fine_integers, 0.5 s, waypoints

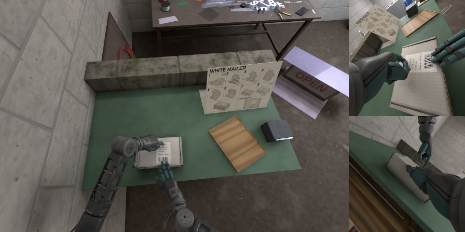R 222 30 888, 31 9 -95, 90 29 32, 30, tips 55 104 75, 27 143 97, 4 154 101, -18 145 97. L 395 99 952, -3 7 -100, -46 88 8, 0, tips 33 -78 95, 28 -106 123, 5 -40 64, -10 -38 59. Base. Head -5 66. Camera 220 -5 1742, 41 -4 -91, -9 -100 0
22203,2994,88810,17155,23617,3830,2989,5538,10358,7451,2655,14294,9708,448,15402,10088,-1755,14487,9716,39546,9864,95233,7426,-30347,-1225,0,3289,-7770,9470,2775,-10641,12286,529,-3974,6427,-987,-3783,5876,0,0,0,-884,11512

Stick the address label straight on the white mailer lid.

21887,3048,88599,17186,23718,3706,2652,5541,10361,7443,2668,14340,9671,538,14725,10795,-1765,14397,9904,35871,10104,95601,7422,-30307,-1682,0,3267,-7829,9420,2829,-10951,12166,526,-3976,6419,-997,-3782,5912,5,-9,-4,-886,11512
